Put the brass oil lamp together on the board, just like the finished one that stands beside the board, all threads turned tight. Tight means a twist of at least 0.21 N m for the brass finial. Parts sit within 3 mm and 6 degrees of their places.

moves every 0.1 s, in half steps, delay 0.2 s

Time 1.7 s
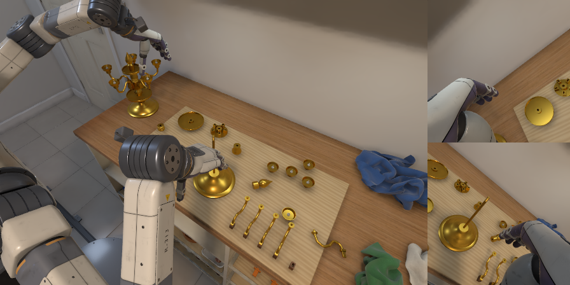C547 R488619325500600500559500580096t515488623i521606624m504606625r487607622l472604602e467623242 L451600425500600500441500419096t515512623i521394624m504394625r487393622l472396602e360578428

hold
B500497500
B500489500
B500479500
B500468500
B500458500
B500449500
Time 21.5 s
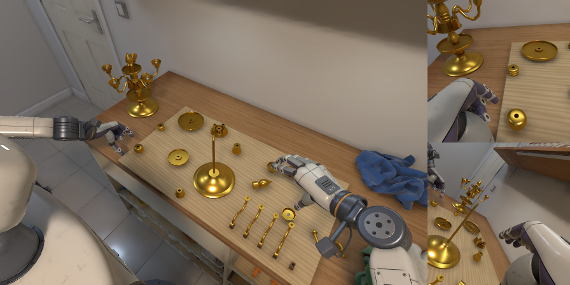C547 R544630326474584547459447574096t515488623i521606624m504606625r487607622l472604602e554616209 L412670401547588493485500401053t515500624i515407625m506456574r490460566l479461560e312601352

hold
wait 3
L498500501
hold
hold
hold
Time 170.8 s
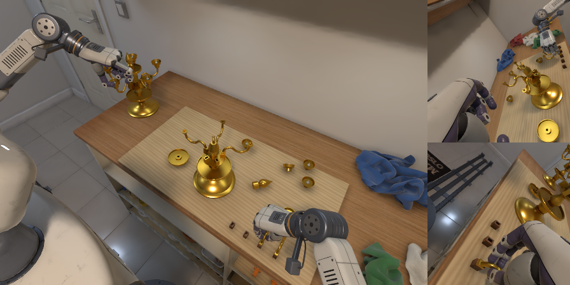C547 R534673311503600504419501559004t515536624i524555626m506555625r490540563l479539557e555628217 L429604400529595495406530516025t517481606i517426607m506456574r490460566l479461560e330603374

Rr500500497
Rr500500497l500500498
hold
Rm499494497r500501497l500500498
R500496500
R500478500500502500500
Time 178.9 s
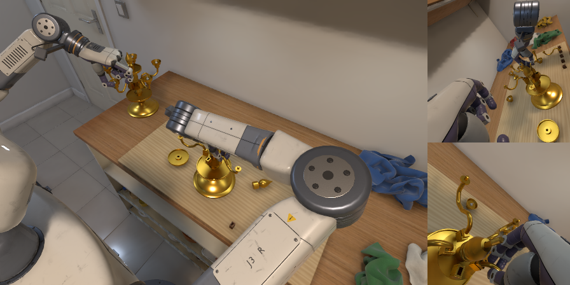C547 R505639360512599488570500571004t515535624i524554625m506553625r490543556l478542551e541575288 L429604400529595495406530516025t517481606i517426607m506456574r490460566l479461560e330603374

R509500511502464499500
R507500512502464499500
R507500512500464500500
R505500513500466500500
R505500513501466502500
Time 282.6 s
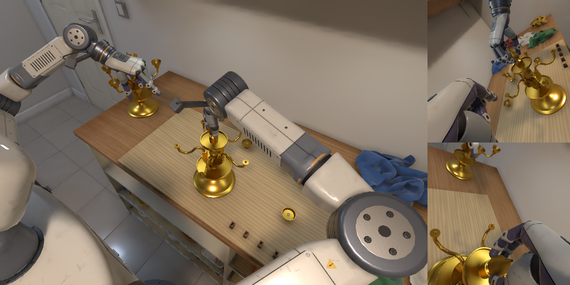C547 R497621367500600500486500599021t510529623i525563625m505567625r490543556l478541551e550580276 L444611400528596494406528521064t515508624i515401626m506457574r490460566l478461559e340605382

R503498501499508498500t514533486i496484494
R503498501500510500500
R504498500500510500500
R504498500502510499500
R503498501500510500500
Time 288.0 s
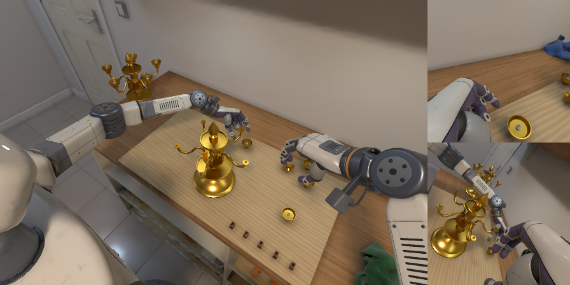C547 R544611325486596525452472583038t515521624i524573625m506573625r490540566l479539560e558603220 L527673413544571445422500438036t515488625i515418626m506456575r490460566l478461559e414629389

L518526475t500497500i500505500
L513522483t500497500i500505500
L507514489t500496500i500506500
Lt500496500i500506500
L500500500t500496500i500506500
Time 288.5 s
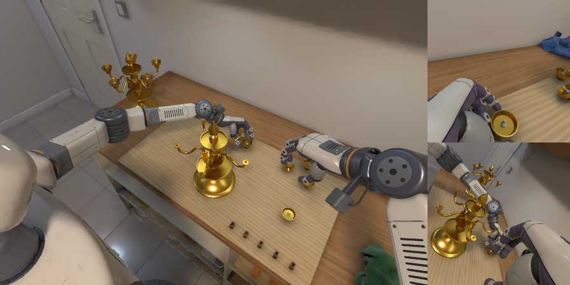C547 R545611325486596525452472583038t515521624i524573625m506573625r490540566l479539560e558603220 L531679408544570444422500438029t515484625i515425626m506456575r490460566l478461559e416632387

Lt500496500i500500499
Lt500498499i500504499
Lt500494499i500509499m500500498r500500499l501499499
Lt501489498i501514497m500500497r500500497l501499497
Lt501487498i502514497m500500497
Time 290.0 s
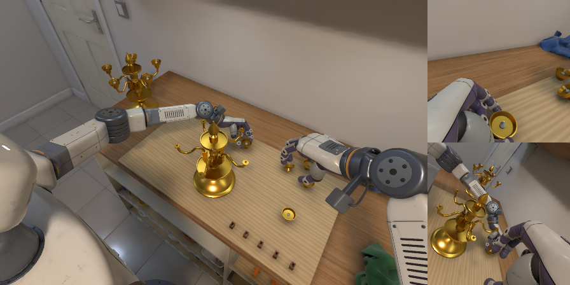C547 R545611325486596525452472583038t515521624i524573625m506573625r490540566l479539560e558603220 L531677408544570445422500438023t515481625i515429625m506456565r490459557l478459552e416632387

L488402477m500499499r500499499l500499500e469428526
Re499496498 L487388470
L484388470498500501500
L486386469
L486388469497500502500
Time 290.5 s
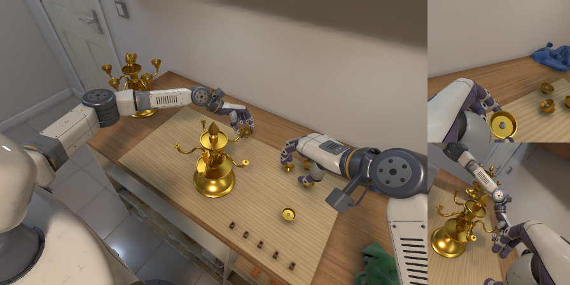C547 R544611325486596525452472583038t515521624i524573625m506573625r490540566l479539560e558603220 L528653403544571444422499437024t515481625i515429625m506455563r490458556l478458551e408615393

L486388469e486430504
L484394465498502504500
L475422447
L470460434
L474496445498500501500
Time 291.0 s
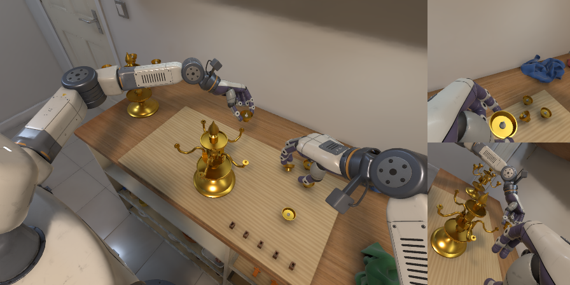C547 R545611325486596525452472583038t515521624i524573625m506573625r490540566l479539560e558603220 L524626393542571443422497438024t515481625i515429625m506455563r490458556l478458551e402598393

L485514467
L495516484
hold
L500502500
hold
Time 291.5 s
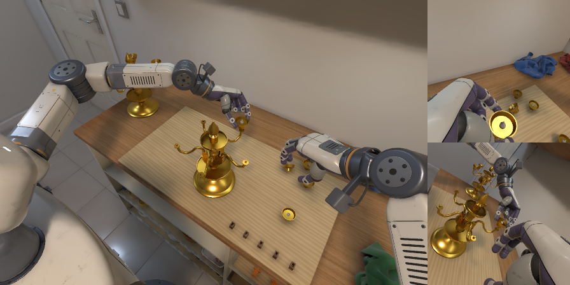C547 R545611326486596525452472583038t515521624i524573625m506573625r490540566l479539560e558603220 L520627385542570443422496438024t515481625i515429625m506455563r490458556l478458551e398596394

hold
hold
hold
L501500502
L502502503498500501500
L503504505496500500500
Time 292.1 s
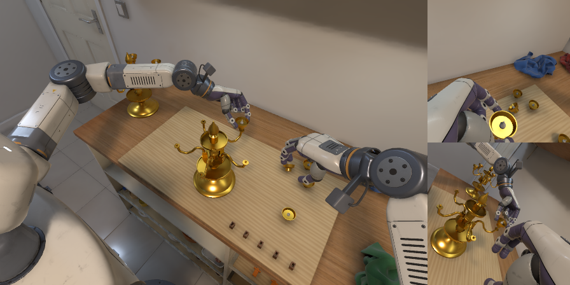C547 R545611325486596525452472583038t515521624i524573625m506573625r490540566l479539560e558603220 L520627385542570443422496438024t515481625i515429625m506455563r490458556l478458551e398596394

L503504505
L503504505497500499500
L505504504497500499500
L504506502e504498500
L501508502498500501500
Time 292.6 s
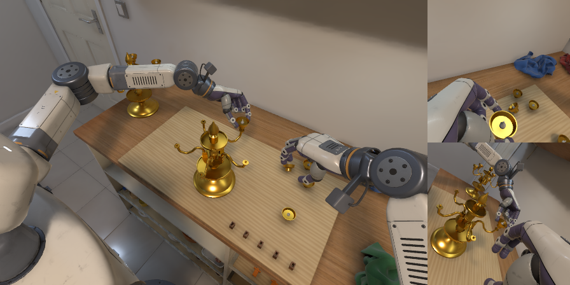C547 R544611325486596525452472583038t515521624i524573625m506573625r490540566l479539560e558603220 L521628386542569441422494438024t515481625i515429625m506455563r490458556l478458551e399598394

L500510500
L500512500
L500512500
L500512500
hold
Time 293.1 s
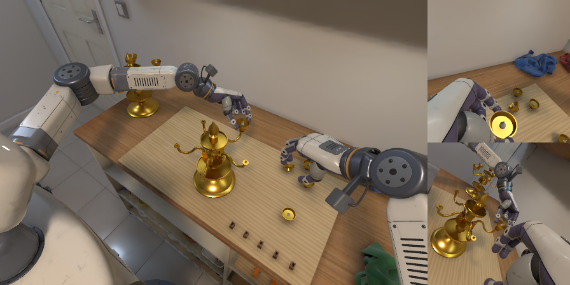C547 R545611325486596525452472583038t515521624i524573625m506573625r490540566l479539560e558603220 L521631386542568440422493438024t515481625i515429625m506455563r490458556l478458551e399599394

L500504500
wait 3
Lt500493499i501507499
Lt499500500i500501500
Lt500502500i500498500
Lt500504500i500496500
Lt500507500i500492500m500501503r500501502l500501501
Lt500505500m500500506r500503503l500500503
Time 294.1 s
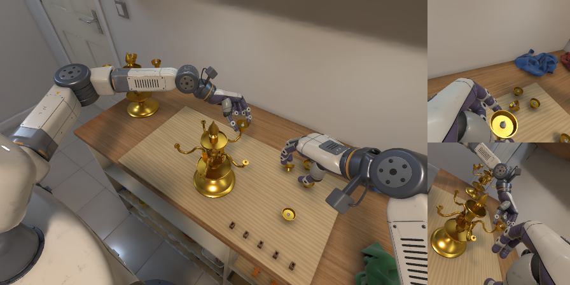C547 R544611325486596525452472583038t515521624i524573625m506573625r490540566l479539560e558603220 L521632386541569440422493438028t515484625i515427626m506455563r490458556l478458551e399599394

Lt500501500m500500506r500501506l500501504
Li500499500m500500506r500500504
Lt500498500m500501505r500500503l501502504
Lr500500502
Lm500500502r500500502l501501503
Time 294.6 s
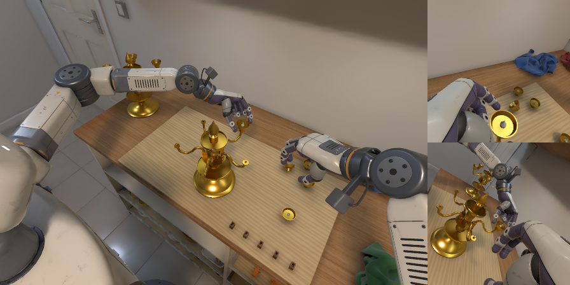C547 R544611325486596525452472583038t515521624i524573625m506573625r490540566l479539560e558603220 L521632386542568440422493438033t515487625i515420626m506457573r490460562l478460557e399599394

Lr500500502
Lr500500502
R500504500t500494500i500506500m500506500 L497498502l500500501
R508524502497504499500t500482500i500518500m500518500 L489482513
R515548505492510498500t500480500i500519500m500519500 L475466524502502499500
R524576509488516496500 L446458527511508498500
R531594512485520495500 L418460523521516497500
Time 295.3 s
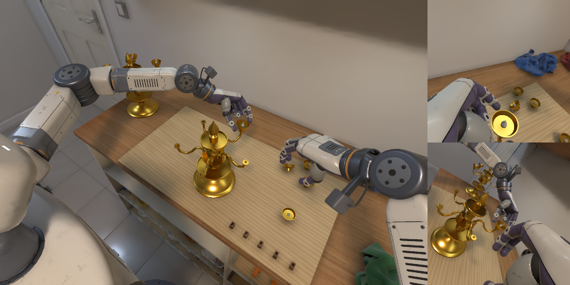C547 R546614326487596524453473584062t514509625i524586625m506586626r490540566l479539560e558604220 L520630388541569440422493438033t515486625i515420626m506456574r490460565l479461560e397599394

R533608513485520495500 L400464516527520495500e410494502
R533608513485522495500 L394470510529522494500e407494497
R535610512484522493500e502508511 L393472508530524496500
R535610512484522493500 L393472508530526496500
R535606512484522493500 L391470509530526496500
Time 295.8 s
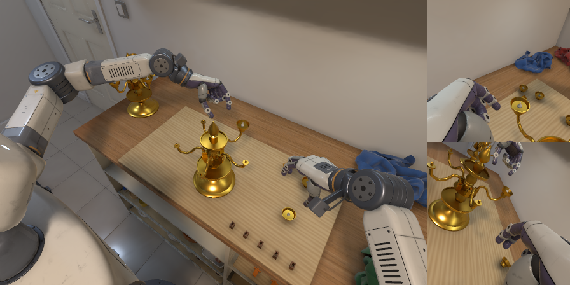C547 R554640328494599513468486594080t514499624i524594625m506594625r490540566l479539560e559607221 L498621393536578450414508450033t515486625i515420626m506456574r490460565l479461560e375598394

R531598512485520495500 L392474506530524496500
R524576509488514496500 L392472506530524496500
R516552507493510497500 L393472508530526496500
R508528502496506498500 L391472509530526496500
L390472507530526496500e424502462
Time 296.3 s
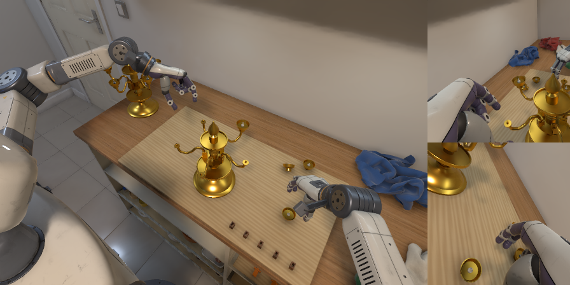C547 R561664330499600501483499599080t514499624i524594625m506594625r490540566l479539560e560611226 L470614395531589466406522473033t515486625i515420626m506456574r490460565l479461560e353601389

L392474506528524497500
R500498500 L392472506530524496500
L395474507528524497500
L405476508527522498500
L427482506521518499500
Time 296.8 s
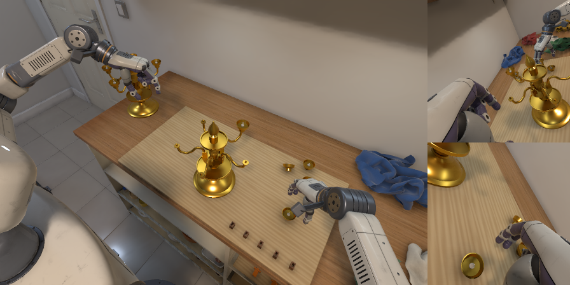C547 R562666331500600500485500599080t514499624i524594625m506594625r490540566l479539560e560611226 L439607398529595487405530504033t515486625i515420626m506456574r490460565l479461560e335603378

L449488505513512499500
L473494502506506499500
hold
hold
hold
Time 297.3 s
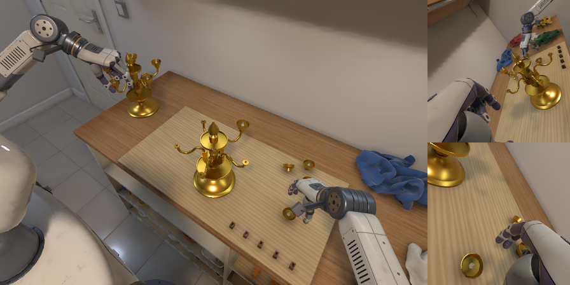C547 R562666331500600500485500599080t514499624i524594625m506594625r490540566l479539560e560611226 L427604399530595495406530516033t515486625i515420626m506456574r490460565l479461560e329604373

hold
R489510497t501506500i499494500m500495500
R478522494
R473532493t500505500i500494500m500495500
R476534496502500499500t500505500i500494500m500495500
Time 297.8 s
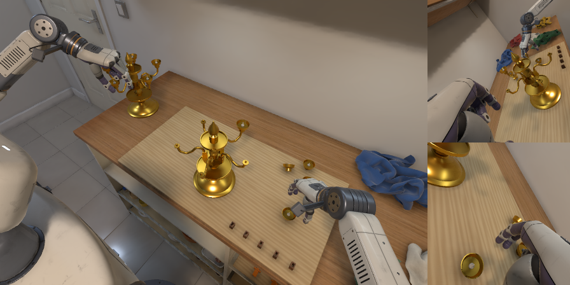C547 R561667330500600500485500599073t515502624i524590625m506591625r490540566l479539560e560612226 L428604399529595495406530516033t515486625i515420626m506456574r490460565l479461560e329604373

R486536497t500505500i500494500m500495500
R493536497t500505500i500494500m500495500
R499530498t500505500i500495500m500495500e500504504
R500526500t500505500i500495500m500495500e501500506
R501514502t500504500i500495500m500495500
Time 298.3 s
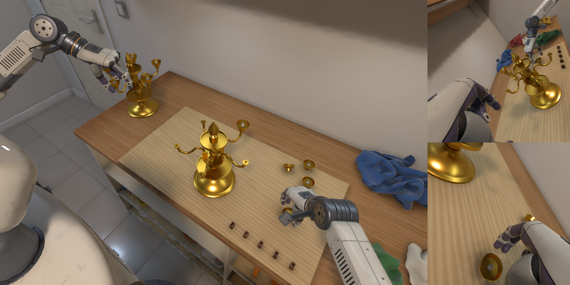C547 R557676329500600500485500599057t515510624i524581625m506583625r490540566l479539560e560614225 L428604399529595495406530516033t515486625i515420626m506456574r490460565l479461560e329604373

Rt500504500i500495500m500495500
Rt500504500i500496500m500495500
Rt500504500i500496500m500495500
Rt500504500i500496500m500495500
Rt500504500i500496500m500495500
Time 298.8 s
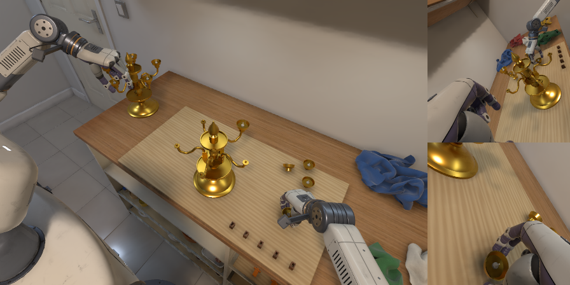C547 R557678329500600500485500599043t515517624i524574625m506575625r490540566l479539560e560614226 L428604399529595495406530516033t515486625i515420626m506456574r490460565l479461560e329604373

Rt500499500i500501500m500494500
Rt500504500i500499500m500498499
Rt500510498i500496499m500497498r500500498l500500498
Rt501513498i499495499m500496498r500500497
Rt501509499i499497500m500496499r500500497l501500497
R500496500t501509499i499495500m500494499r500500497
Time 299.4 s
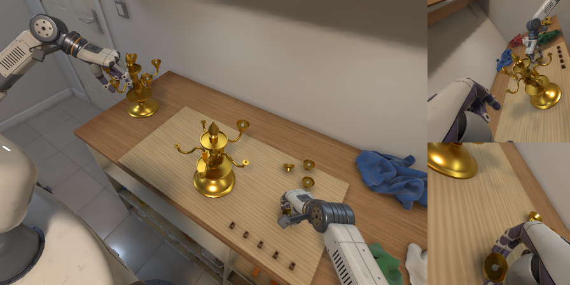C547 R557678329500600500485500599037t515520624i524571625m506572625r490540564l479539558e560614226 L428604399529595495406530516033t515486625i515420626m506456574r490460565l479461560e329604373

R498476501i500495499r500500497l501501497
R493452504t500510498m500494498r500500497
R477430512r500500497l500500498
R461418521r500501497l500500498
R449410528501500502500t501511498l500500498
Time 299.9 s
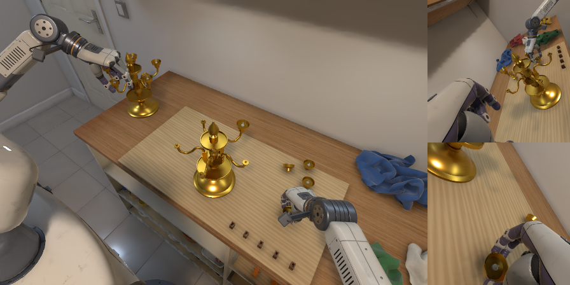C547 R556672330500600500485500599036t515519624i524570625m506571625r490540560l479540554e560612225 L428604399529595495406530516033t515486625i515420626m506456574r490460565l479461560e329604373

R446410530i499495499r500501498l500501498
R444412531t501512498m500494498e505468536
R444410531501500502500t501513498i499494499m500493498r499501499l500501499e505466539
R444410531502500503500l500501499e503464540 L500500500
R444412531r500501499e502466546
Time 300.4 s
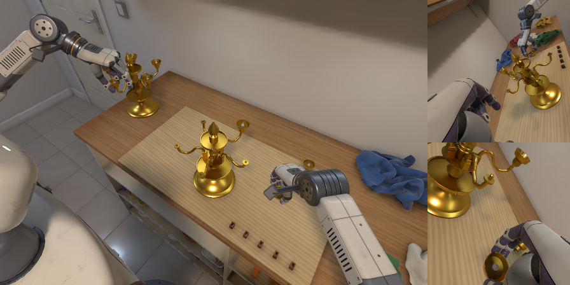C547 R543649337500600501485499599036t515520624i524570625m506571625r490541557l479541552e561605233 L428604399529595495406530516033t515486625i515420626m506456574r490460565l479461560e329604373

R444410531r500502499e499460549
R444416531501500502500e498460550
R441438533e496466551
R440464531501500502500e495474550
R456496524
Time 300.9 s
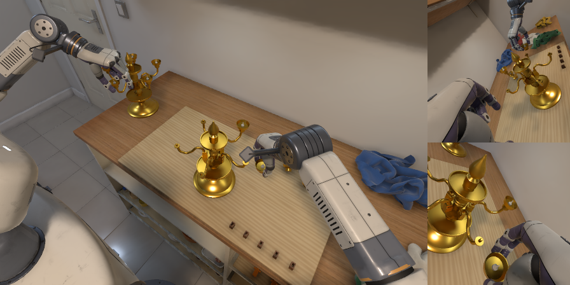C547 R529627345498600502486497599036t515520624i524570625m507571625r490543556l478542551e561595245 L428604399529595495406530516033t515486625i515420626m506456574r490460565l479461560e329604373

R478514513501500502500
R493516504
hold
hold
hold
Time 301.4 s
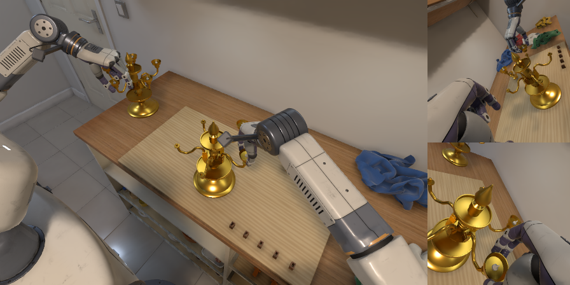C547 R521627349497600503486497599036t515520624i524570625m507571625r490543556l478542551e560595250 L428604399529595495406530516033t515486625i515420626m506456574r490460565l479461560e329604373

hold
R501502502
R501502502498500501500
R500502504497500502500
R500502504497500502500
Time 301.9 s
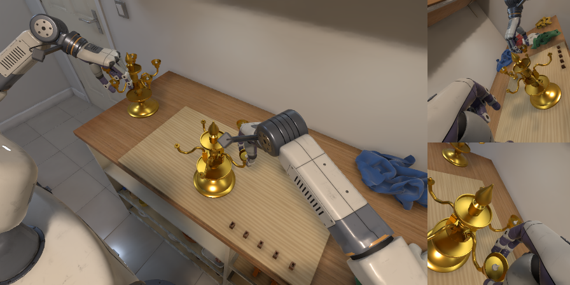C547 R521627349497600503486497599036t515520624i524570625m507571625r490543556l478542551e560595250 L428604399529595495406530516033t515486625i515420626m506456574r490460565l479461560e329604373

R500502504498500504500
R502502503498500504500
R502504503
R502504503497500502500
R499506503
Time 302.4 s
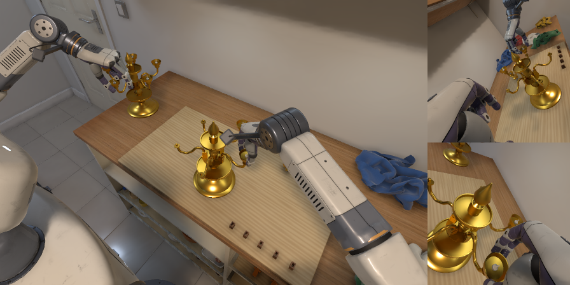C547 R521628350494600500486499599036t515520624i524570625m507571625r490543556l478542551e560595252 L428604399529595495406530516033t515486625i515420626m506456574r490460565l479461560e329604373

R499508503
R500510500
R500510500
R500510500
R500512500
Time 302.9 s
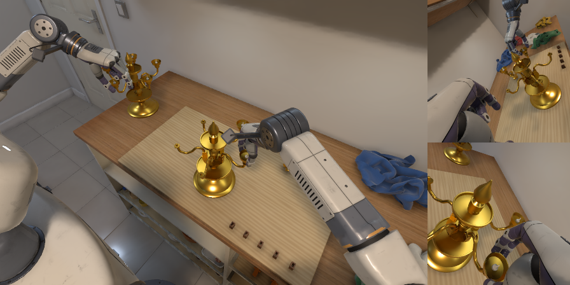C547 R521630351493600499486500599036t515520624i524570625m507571625r490543556l478542551e560596252 L428604399529595495406530516033t515486625i515420626m506456574r490460565l479461560e329604373

hold
R500504500
R500500500
hold
hold
R500500500
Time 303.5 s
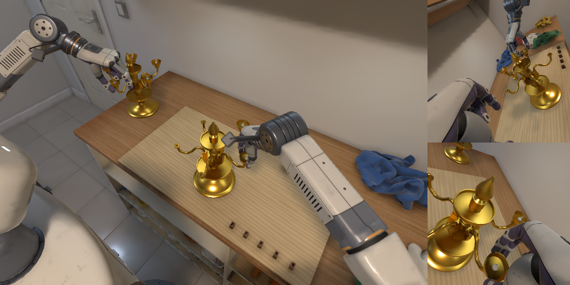C547 R521631351493600499486500599036t515520624i524570625m507571625r490543556l478542551e560596252 L428604399529595495406530516033t515486625i515420626m506456574r490460565l479461560e329604373

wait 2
Rt501507499i500497499m500496499
Rt500501500i500499500m500499500
Rt500498500i500502500m500502500
Rt500496500i500504500m500504500
Rt500494500i500509500m500509500r500499502l500499501
Rm500507500r500498504l500499504
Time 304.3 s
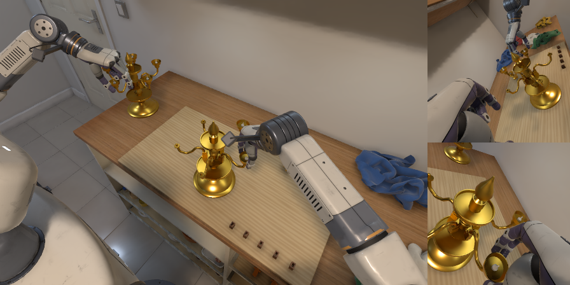C547 R521631351493600499486500599041t515517624i524572625m507573625r490543556l478542551e560596252 L428604399529595495406530516033t515486625i515420626m506456574r490460565l479461560e329604373

Rt500499500r500497505l501498506
Rr500499505
Rr500500504l500500502
Rr500501503l500500502
Rr500500502
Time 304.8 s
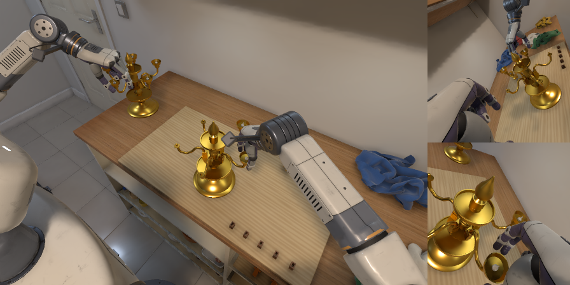C547 R521631351493600499486500599051t515514624i524580625m507580625r490541563l478540557e560596252 L428604399529595495406530516033t515486625i515420626m506456574r490460565l479461560e329604373

Rr500500502l500500502
hold
R500498500r500499501l501500501
R502484499r500499501
R502466499
R503460501
R503464501
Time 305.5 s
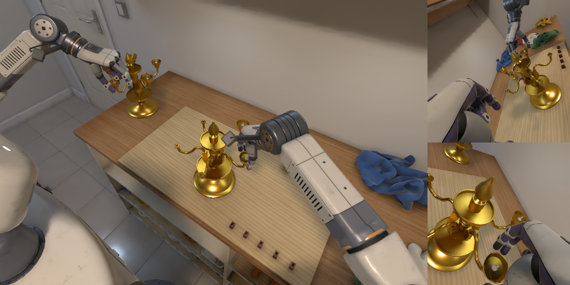C547 R521629351493600499486500599051t515514624i524580625m507580625r490540566l479539559e560595252 L428604399529595495406530516033t515486625i515420626m506456574r490460565l479461560e329604373

R503476501
hold
hold
hold
Rt500499500i500501500m500499500
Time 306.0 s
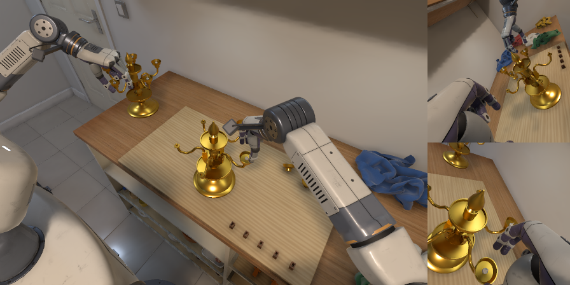C547 R522623351493600499486500599051t515514624i524580625m507580625r490540566l479539559e560594253 L428604399529595495406530516033t515486625i515420626m506456574r490460565l479461560e329604373

Rt500495501i498507501m499491497
Rt500486501i495516501m498474482
Rt500479499i494520499m499468463
Rt500481497i494517497m501476460
Rt500488498m501491471
Rm501499488
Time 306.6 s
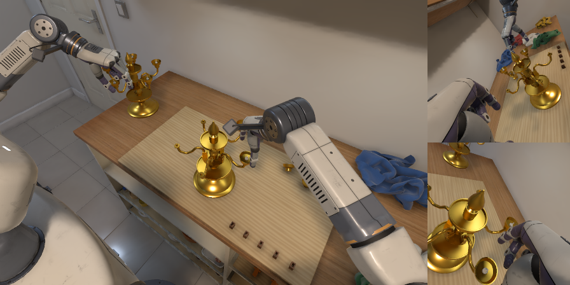C547 R522623351493600499486500599066t515493624i517602625m505545589r490540566l479539559e560594253 L428604399529595495406530516033t515486625i515420626m506456574r490460565l479461560e329604373

Rm500500495
Rm500500498
R501502502500498500500t500511502i499488502
R509508504502492496500t500516502i499482502m500500499
R519518508504484491500t500514501
R529526513505476485500t500508500i500496500
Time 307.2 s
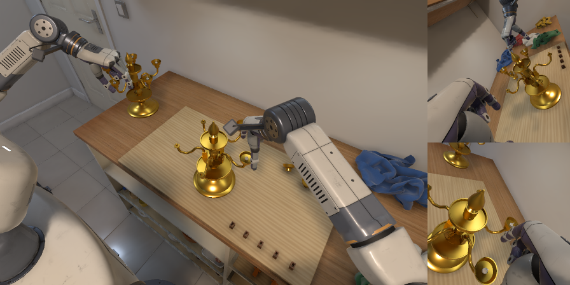C547 R522624351494600499483500599056t515498625i515594626m506544575r490540566l479539559e560594253 L428604399529595495406530516033t515486625i515420626m506456574r490460565l479461560e329604373

R535532516508470481500t500501500i500498500
R538536517509468480500i500499500
R541538518509466480500t500504500i500495500m500500499r500500499l500500499
R540538516509466480500t500502500i500499500m500499500r500501500l500499500
R540540516512466481500i500501500r500501500e502520496
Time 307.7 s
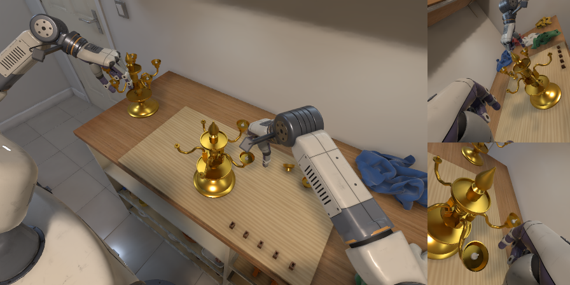C547 R532632355509599506459498591045t515505625i515586626m506544574r490540566l479539559e561600254 L428604399529595495406530516033t515486625i515420626m506456574r490460565l479461560e329604373

R540542516515468482500t500501500i500497500
R540542516516468484500t500506500i501491500m500500497r500500498l500501498
R539542514517466485500t500500499i500499500m500501500r500499500l500501500
R540542513520466486500i500505500l500500501
R540544513521466488500r500500501
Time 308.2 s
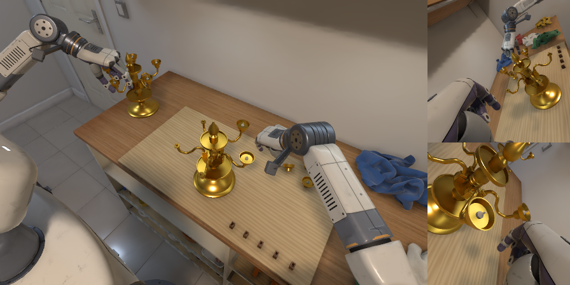C547 R543643360520595525431496572039t515509625i515582626m506544573r490540565l479539559e561607253 L428604399529595495406530516033t515486625i515420626m506456574r490460565l479461560e329604373

R540544513521468488500
R540546513521468488500
R539546514521466488500
R539544514521466488500
R539544514520466486500
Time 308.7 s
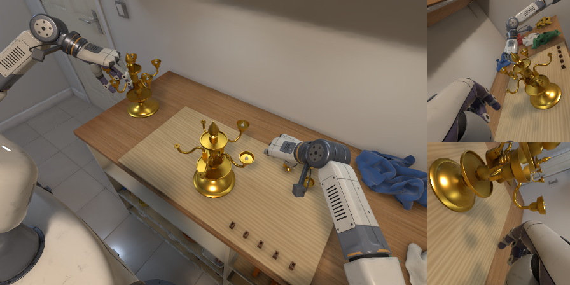C547 R552653364520587545414493551044t515507624i515587626m506544574r490540566l479539560e561618252 L428604399529595495406530516033t515486625i515420626m506456574r490460565l479461560e329604373

R540544513520468486500
R540544513519468489500e491532524
R539544514519468489500e490528529
R536538513518470487500
R528530511513478490500
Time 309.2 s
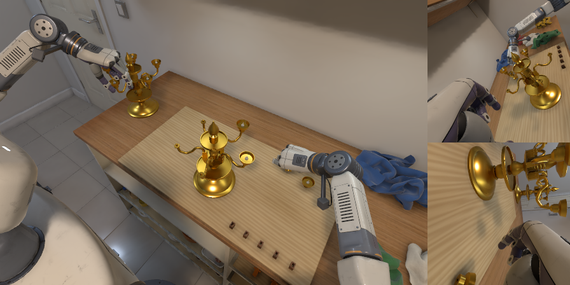C547 R562664368512576564403496523044t515507624i515587626m506544574r490540566l479539560e559627257 L428604399529595495406530516033t515486625i515420626m506456574r490460565l479461560e329604373

R519520508510486494500
R509510504505492497500
R503504501
hold
hold
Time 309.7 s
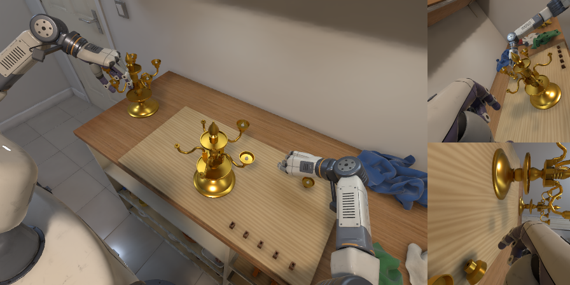C547 R566668370507571571401500511044t515507624i515587626m506544574r490540566l479539560e557630262 L428604399529595495406530516033t515486625i515420626m506456574r490460565l479461560e329604373

R502516503500506500500t500507501i500497500
R504532511500510500500
R507540519t500505500i500496500
R505536525500504500500t500502500i500496500
R504530526t500502500i500496500
R503524521t500503500i500496500
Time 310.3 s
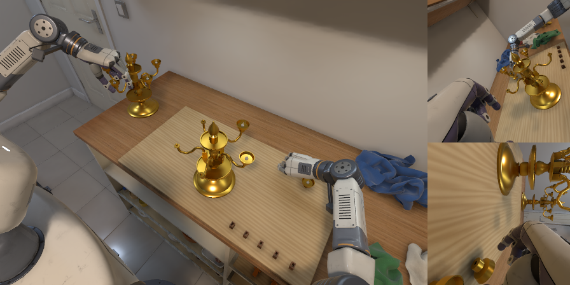C547 R568675374511571570401499516035t515513625i515582626m506544574r490540566l479539560e556633265 L428604399529595495406530516033t515486625i515420626m506456574r490460565l479461560e329604373

R503512512t500503500i500495500
Rt500503500i500495500
Rt500504500i500494500
R500500500t500504500i500494500
Rt500504500i500494500
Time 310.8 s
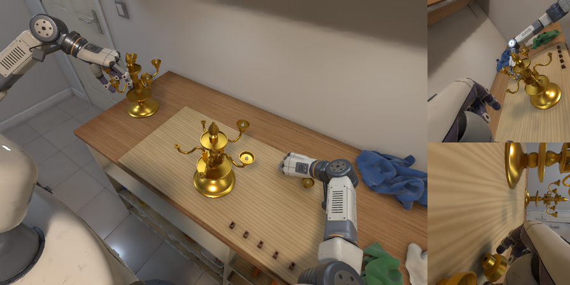C547 R568678377511571570401500516028t515517625i515576626m506544574r490540566l479539560e554635269 L428604399529595495406530516033t515486625i515420626m506456574r490460565l479461560e329604373

Rt500501499i500497499
Rt501507498i501492498m500500499r500500499l500500499
Rt501513498i502487497m500500497r500500497l501500497
Rt501517497i502484496
Rm500500497r500500497l501501497
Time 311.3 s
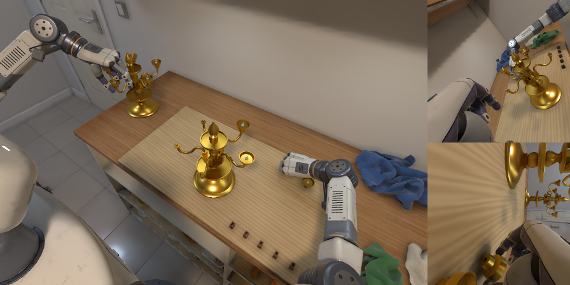C547 R568678377511571570401500516024t515519624i515572625m506544574r490540565l478539559e554635269 L428604399529595495406530516033t515486625i515420626m506456574r490460565l479461560e329604373

Ri501483496m500500497r500500497
Rm500500497r500500497l500500498
Rm500500497r500500497l500500498
hold
Rm500500497r500501497l500501498
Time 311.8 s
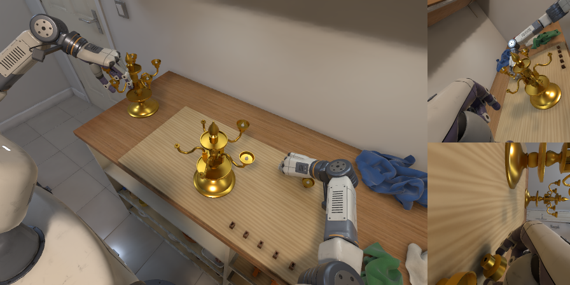C547 R568679377511571570401500516023t515520624i515571625m506544567r490540560l479540554e554635269 L428604399529595495406530516033t515486625i515420626m506456574r490460565l479461560e329604373

hold
R500496500i503484497m500500497l500501498
R500476500r499501499
R497450499502502499500e512474486
R487422498507506496500m500501499r499501499l500501499
R475406497513510495500
